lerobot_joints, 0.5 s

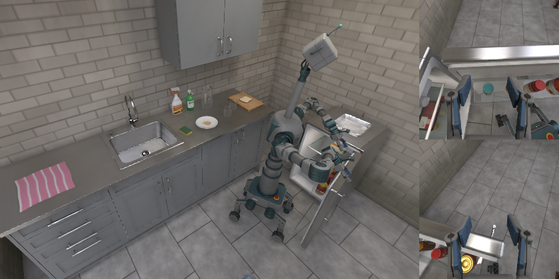R joints 119 45 -112 137 -133 78 100, 494 -142 232, 75 2 -66, 3 -100 1, 62. L joints 57 80 -60 141 -135 54 50, 459 256 168, 69 -26 -68, -35 -94 0, 62. Torso joints 278. Base. Camera 184 -1456 1331, -38 69 -62, 88 48 0
{"right_j1.pos": 118.7, "right_j2.pos": 44.5, "right_j3.pos": -112.0, "right_j4.pos": 137.4, "right_j5.pos": -133.4, "right_j6.pos": 77.9, "right_j7.pos": 99.5, "right_grip.pos": 64, "left_j1.pos": 57.0, "left_j2.pos": 80.3, "left_j3.pos": -59.7, "left_j4.pos": 140.8, "left_j5.pos": -134.6, "left_j6.pos": 54.4, "left_j7.pos": 50.1, "left_grip.pos": 64, "t1.pos": 278.3, "forward.pos": 0.0, "left.pos": 0.0, "turn_left.pos": 0.0}

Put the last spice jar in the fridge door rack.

{"right_j1.pos": 118.8, "right_j2.pos": 44.5, "right_j3.pos": -111.9, "right_j4.pos": 137.4, "right_j5.pos": -133.4, "right_j6.pos": 77.9, "right_j7.pos": 99.5, "right_grip.pos": 64, "left_j1.pos": 60.9, "left_j2.pos": 79.3, "left_j3.pos": -56.4, "left_j4.pos": 142.0, "left_j5.pos": -129.2, "left_j6.pos": 60.7, "left_j7.pos": 50.5, "left_grip.pos": 64, "t1.pos": 278.3, "forward.pos": 0.0, "left.pos": 0.2, "turn_left.pos": 0.0}
